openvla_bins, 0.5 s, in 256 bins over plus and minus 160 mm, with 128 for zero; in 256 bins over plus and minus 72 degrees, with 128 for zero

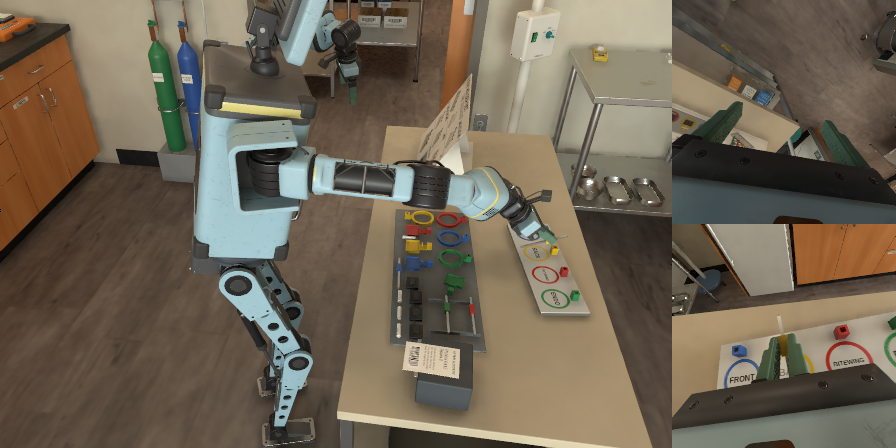R 577 35 1470, 77 51 39, 0 61 -80, 12. L 40 -448 1824, 4 63 77, -26 -74 62, 110. Base. Camera 992, -1 -80 -60

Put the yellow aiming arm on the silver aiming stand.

129 111 115 161 151 143 0 128 128 128 128 128 128 255 128 128 128
